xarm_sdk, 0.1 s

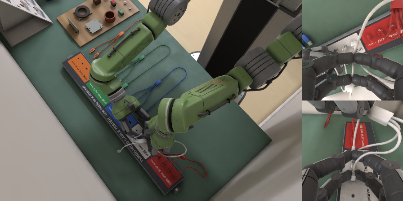R 606 -47 68, 21 85 -48, 98 -22 5, 0, tips 18 -5 143, 18 4 143, -18 9 146, -18 -7 145. L 614 1 130, 9 -8 -99, 66 75 0, 0, tips 18 8 131, 18 -5 132, -18 -7 132, -18 6 132. Base. Camera 802 66 980, -32 -17 -93, -61 79 6
right.set_servo_cartesian([605.7, -46.9, 67.7, 174.6, -61.3, 82.3])
right.set_gripper_position(0)
right.move_thumb(18.4, -4.7, 143.2)
right.move_index(18.4, 3.7, 143.4)
right.move_middle(-18.4, 8.9, 145.9)
right.move_ring(-18.4, -7.1, 145.3)
left.set_servo_cartesian([614.4, 0.9, 130.4, 180.0, 7.1, 138.5])
left.set_gripper_position(0)
left.move_thumb(18.3, 8.3, 131.2)
left.move_index(18.4, -4.7, 131.5)
left.move_middle(-18.4, -7.3, 132.0)
left.move_ring(-18.4, 6.4, 131.9)
base.move(0.0, 0.0, 0.0)

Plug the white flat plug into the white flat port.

right.set_servo_cartesian([604.8, -46.9, 64.8, 174.6, -61.3, 82.3])
right.move_thumb(18.7, 32.4, 113.1)
right.move_index(18.4, -44.3, 93.4)
right.move_middle(-18.4, -44.0, 91.1)
right.move_ring(-18.4, 44.8, 91.5)
left.set_servo_cartesian([614.6, 0.9, 130.4, 180.0, 7.1, 138.5])
left.move_thumb(18.4, 1.0, 126.3)
left.move_index(18.4, 6.3, 124.5)
left.move_middle(-18.4, 4.7, 124.0)
left.move_ring(-18.4, -4.7, 124.8)
